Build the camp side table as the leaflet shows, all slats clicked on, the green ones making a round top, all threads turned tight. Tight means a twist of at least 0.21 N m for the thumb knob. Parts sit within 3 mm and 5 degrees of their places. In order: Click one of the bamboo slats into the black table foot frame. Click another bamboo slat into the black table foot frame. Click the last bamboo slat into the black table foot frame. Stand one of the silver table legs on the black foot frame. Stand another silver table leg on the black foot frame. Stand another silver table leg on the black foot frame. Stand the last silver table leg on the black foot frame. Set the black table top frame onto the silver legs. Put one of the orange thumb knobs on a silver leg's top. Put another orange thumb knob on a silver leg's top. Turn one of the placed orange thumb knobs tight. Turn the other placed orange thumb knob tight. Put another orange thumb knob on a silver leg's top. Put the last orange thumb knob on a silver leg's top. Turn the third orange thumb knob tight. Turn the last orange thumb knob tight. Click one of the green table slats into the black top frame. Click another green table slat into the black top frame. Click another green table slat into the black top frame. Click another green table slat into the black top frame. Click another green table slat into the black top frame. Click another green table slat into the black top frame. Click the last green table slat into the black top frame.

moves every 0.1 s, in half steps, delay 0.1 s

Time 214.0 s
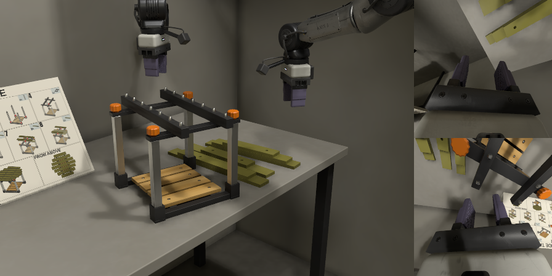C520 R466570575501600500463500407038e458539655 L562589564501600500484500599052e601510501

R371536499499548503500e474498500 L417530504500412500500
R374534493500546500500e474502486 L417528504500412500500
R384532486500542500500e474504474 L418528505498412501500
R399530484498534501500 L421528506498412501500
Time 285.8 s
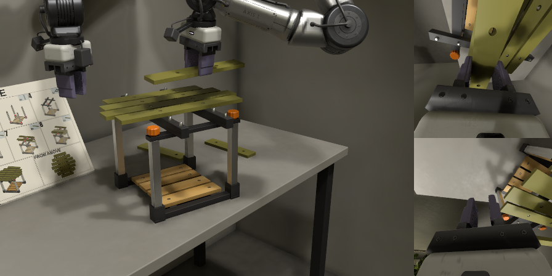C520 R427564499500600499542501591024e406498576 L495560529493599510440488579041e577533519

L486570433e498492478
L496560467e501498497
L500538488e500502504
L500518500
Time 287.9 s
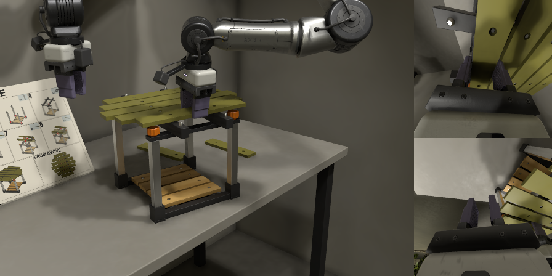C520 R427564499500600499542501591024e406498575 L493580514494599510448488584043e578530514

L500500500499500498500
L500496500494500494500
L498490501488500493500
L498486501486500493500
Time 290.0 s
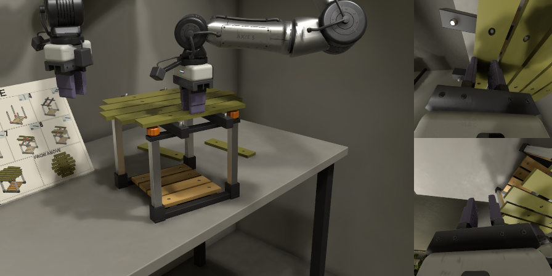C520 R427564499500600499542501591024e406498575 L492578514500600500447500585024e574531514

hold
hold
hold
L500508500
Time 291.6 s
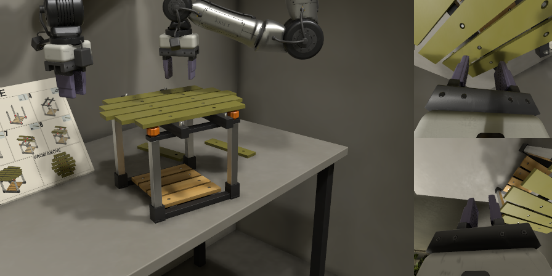C520 R427564499500600499542501591024e406498575 L484569561500600500402500519052e563542554

L528532615500446500500e541476609
L541540609500448500500
L550546601500448500500
L559554593500448500500
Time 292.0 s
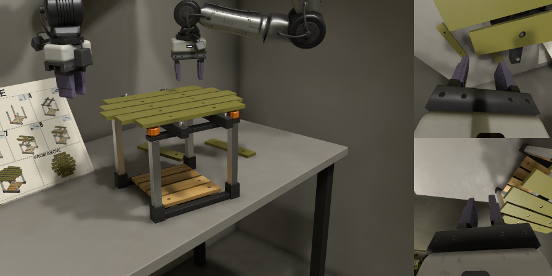C520 R427564499500600499542501591024e406498575 L489575581500600500401500485052e570538577

L564560585500450500500
L569570574500454500500
L573578565499456503500
L571586552499460503500
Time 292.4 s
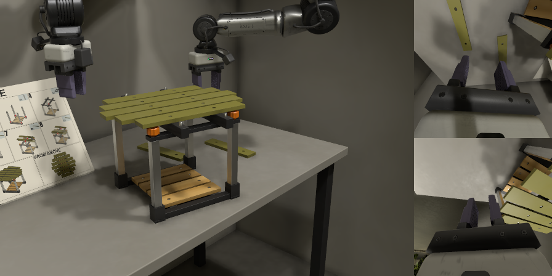C520 R427564499500600499542501591024e406498575 L503589601500600500414500448052e581529590

L567594542500466500500
L558604532500474500500
L547608522500482500500
L535606513
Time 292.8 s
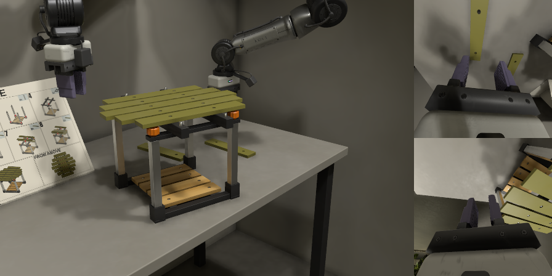C520 R427564499500600499542501591024e406498575 L516609609500600499428499431052e587525594

L519598507
L508572502
L503542501
L503518501
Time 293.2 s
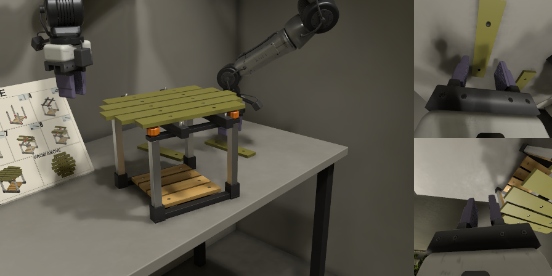C520 R427564499500600499542501591024e406498575 L520627610500600499430500429052e581529591

L500506500
hold
L498500501500498500500
hold
hold
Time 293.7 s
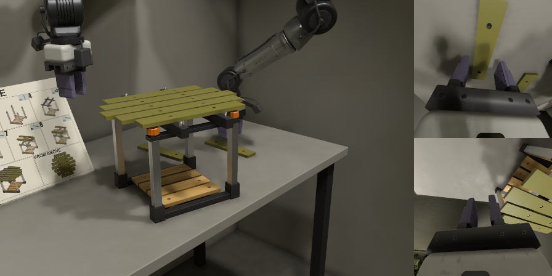C520 R427564499500600499542501591024e406498575 L520629610500600500430500429052e579530591

L498514501
L497530502
L493546504
L495552503
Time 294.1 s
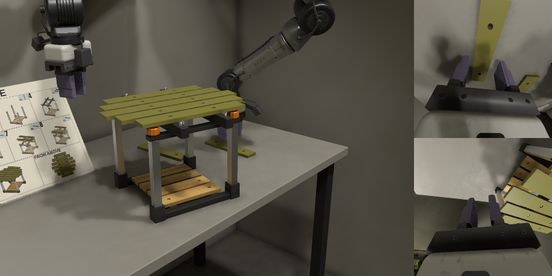C520 R427564499500600499542501591024e406498575 L520631611500600500430500428052e577530591

L497544502502500499500
L497528499
L500514500
hold
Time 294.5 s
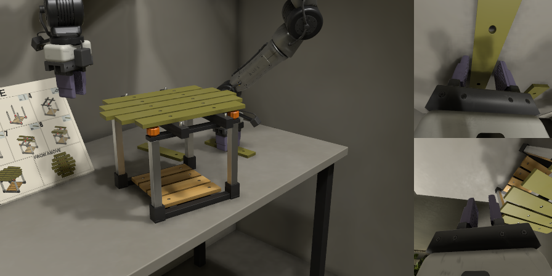C520 R427564499500600499542501591024e406498575 L519640611500600500430500429052e569533589

hold
L499500498500500500480
hold
L500500500
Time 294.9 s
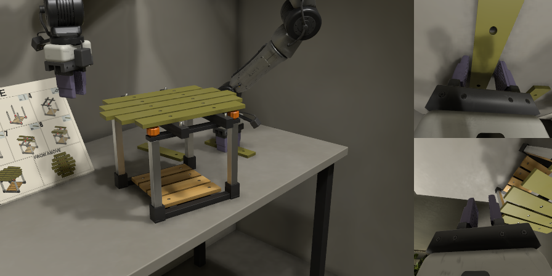C520 R427564499500600499542501591024e406498575 L519641611500600500430500429052e568533589

hold
hold
hold
hold
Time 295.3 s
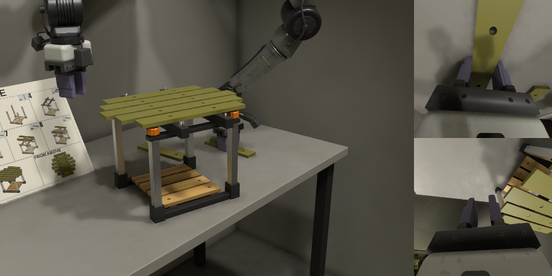C520 R427564499500600499542501591024e406498575 L519641611500600500430500429041e568533589

hold
L500484500
L502464499
L508432495500498500500
L516406488500496500500
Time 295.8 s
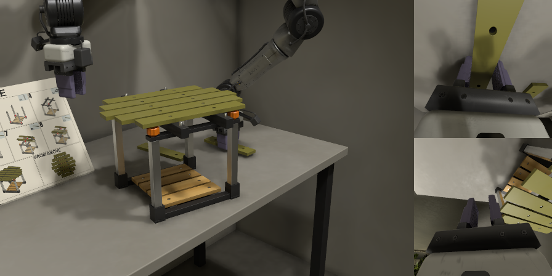C520 R427564499500600499542501591024e406498575 L519637611500600500430501428041e571532590

L529392474500490500500
L542394461500484500500
L554402447500480500500
L562410437500478500500
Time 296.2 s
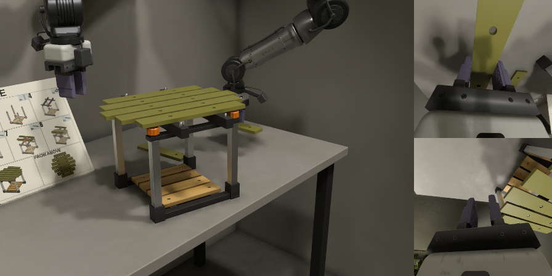C520 R427564499500600499542501591024e406498575 L523620608500600501434501425041e590525591

L565418427500476500500e587446484
L565426420499476498500
L563432412501474497500
L559436407502472499500
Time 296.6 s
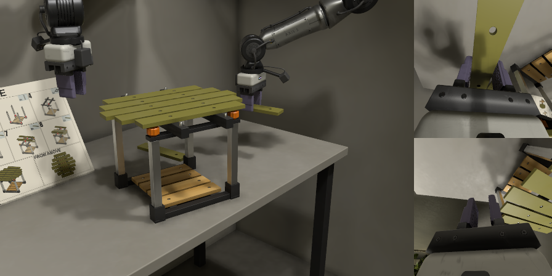C520 R427564499500600499542501591024e406498575 L535601595500600502446501416041e608514588

L553440402502470499500
L547444396502470499500
L535448392503470498500
L525448387503468498500
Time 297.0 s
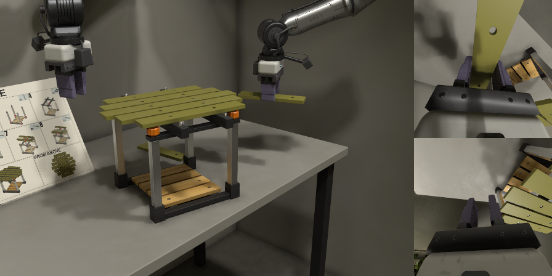C520 R427564499500600499542501591024e406498575 L548587573501600503466503406041e621505579

L510452386503466498500
L498454385503466501500
L479458385503464501500e485532458
L464460388504464500500e465552461
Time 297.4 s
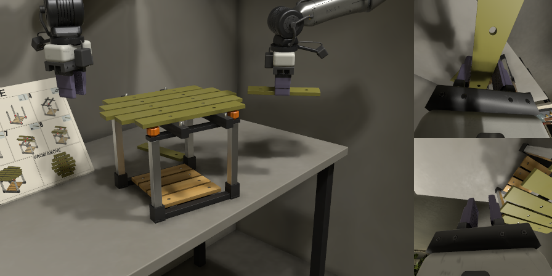C520 R427564499500600499542501591024e406498575 L551577550500600506489506401041e625504568

L445464395504464500500
L431468399503466501500
L417474408503466501500
L410478415503468501500
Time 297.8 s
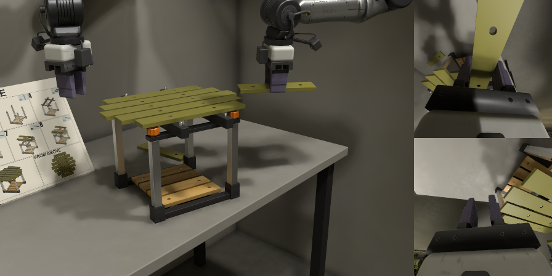C520 R427564499500600499542501591024e406498575 L541569528498600509515509402041e615517559

L401482423503470501500e382580452
L395488432503470501500
L387496442503470501500
L389506450503472501500
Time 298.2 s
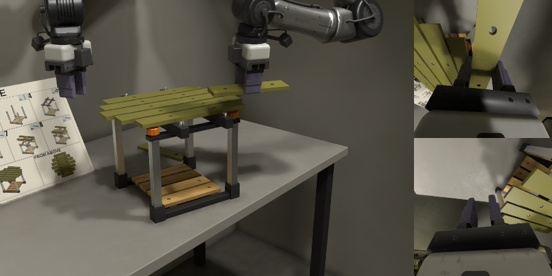C520 R427564499500600499542501591024e406498575 L521565512495599511536512407041e592533549

L403524460501476502500
L425540472501484502500
L457540485500492500500
L484528494
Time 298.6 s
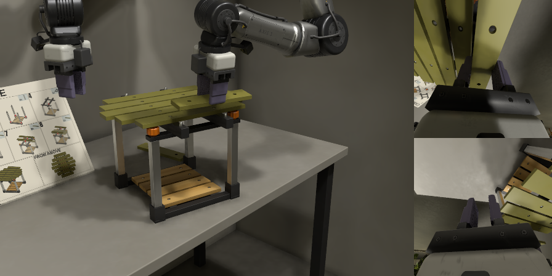C520 R427564499500600499542501591024e406498575 L501570503493599512551514415041e571540543

L500516500
L501510502
L500506500
hold
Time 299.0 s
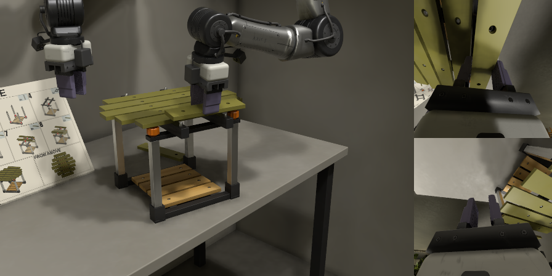C520 R427564499500600499542501591024e406498575 L499574503493599511552513415041e569540543

hold
hold
L500502500
hold
hold
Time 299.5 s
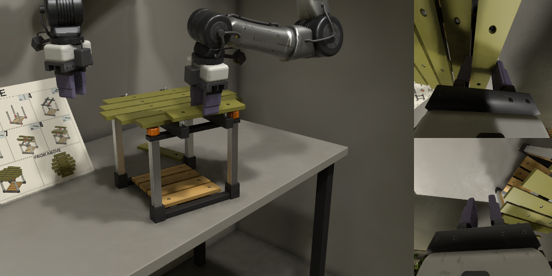C520 R427564499500600499542501591024e406498575 L499574503493599511552513415041e569540543

hold
L498502501500498500500
L497508499
L494516499501498497500
L494518499
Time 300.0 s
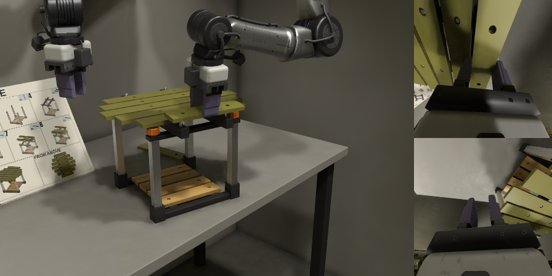C520 R427564499500600499542501591024e406498575 L499575503493599511552513416041e569541543

L496514498
L499510498500500500510
L500506500500500500506
hold
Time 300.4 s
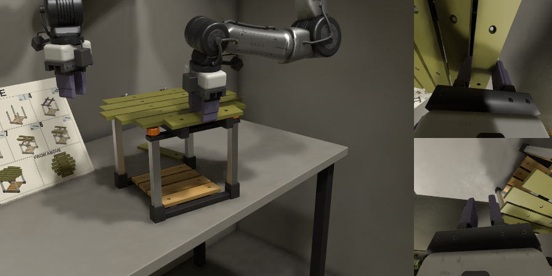C520 R427564499500600499542501591024e406498575 L498578502494599512553513416041e568541543

hold
hold
hold
L500498500
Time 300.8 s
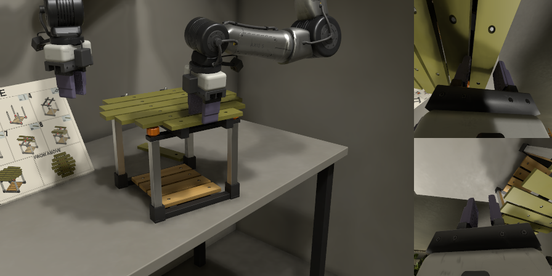C520 R427564499500600499542501591024e406498575 L498579502494599511553513416047e568541543

L500496500493500497500
L500492500487500494500
L498490501484500494500
L498490501486500493500
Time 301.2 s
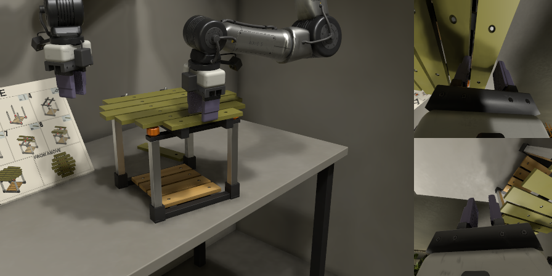C520 R427564499500600499542501591024e406498575 L498578502497600506553507416047e568541543

L498494501490500495500
hold
hold
L502500499500500500477
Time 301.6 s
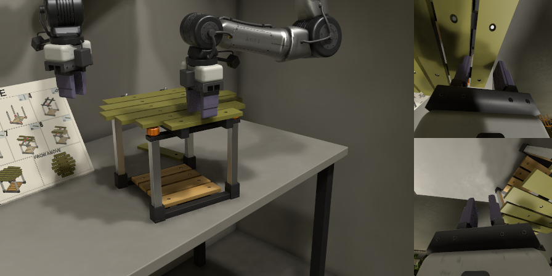C520 R427564499500600499542501591024e406498575 L498577503500600500553500415047e568541543

hold
hold
hold
hold
hold
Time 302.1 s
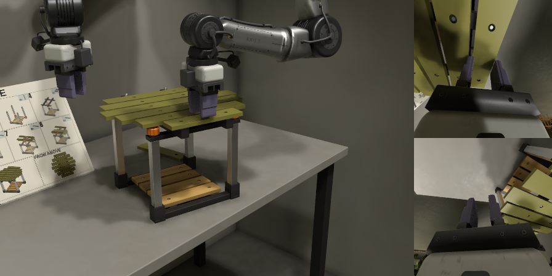C520 R427564499500600499542501591024e406498575 L498577503500600500553500415036e569541543

L498500501
L499502506
L499506510
L502514511
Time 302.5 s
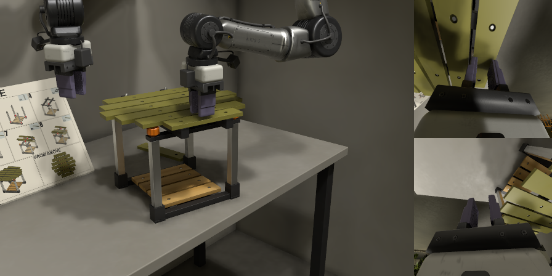C520 R427564499500600499542501591024e406498575 L498577503500600500553500415024e569541543

L502518506
L500520504
L499522503
hold
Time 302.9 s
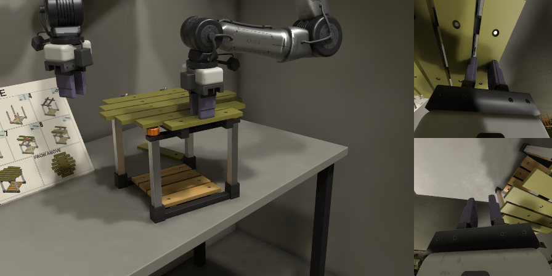C520 R427564499500600499542501591024e406498575 L498579504500600500553500415024e569541544

hold
L499506503
L501490502501504502500
L501460502501516502500
L504434500500530500500
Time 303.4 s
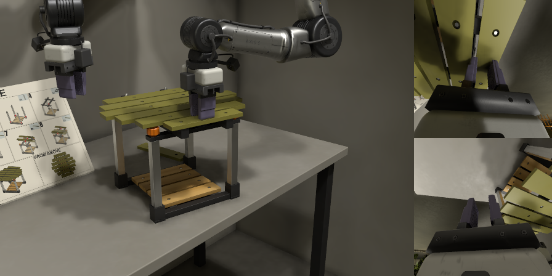C520 R427564499500600499542501591024e406498575 L498578504500600500553500415024e569541544

L506434498500552500500
L507448500500568500500
L506460501500578500500e524480437
L499464503500578500500
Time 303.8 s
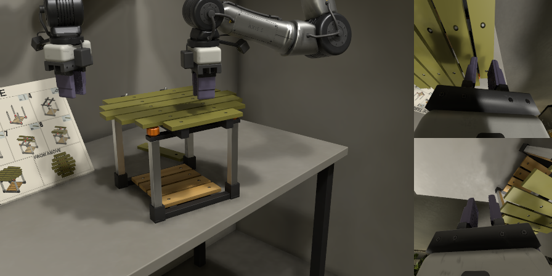C520 R427564499500600499542501591024e406498575 L499566505500600500522500402024e573538535

L494464506502576499500
L493464507502568499500e507476429
L493474504500548500500e506476439
L497486502500528500500e505480456
